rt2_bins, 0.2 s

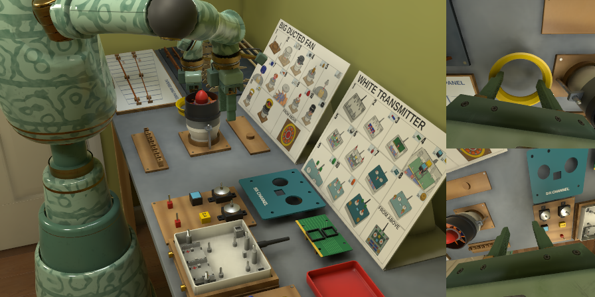R 389 -278 197, -1 0 -100, 2 -100 0, 48. L 395 86 52, 0 -1 -100, -23 -97 1, 69. Base. Camera 1 -1579 859, 24 84 -49, 95 -29 -3

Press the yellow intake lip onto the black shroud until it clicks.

0 128 128 128 128 128 128 144 128 121 162 128 128 128 87 128 128 128
